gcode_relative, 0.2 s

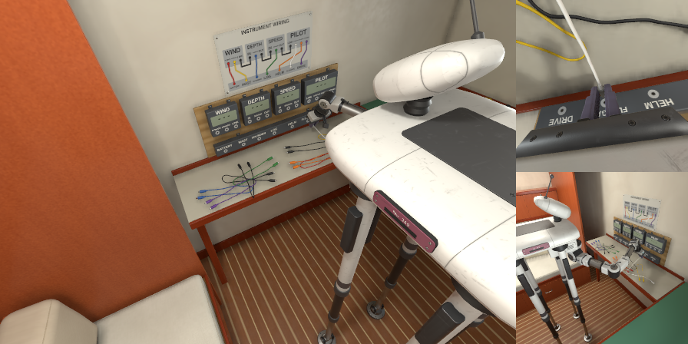R 842 -181 869, 49 0 -87, -1 100 0, 11. Base. Camera -188 524 1705, 69 -24 -68, -42 -90 -11

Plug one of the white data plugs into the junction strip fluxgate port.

G91 G1 X2.0 Y-0.5 Z0.5 A0.0 B-0.3 C0.0 S0.2
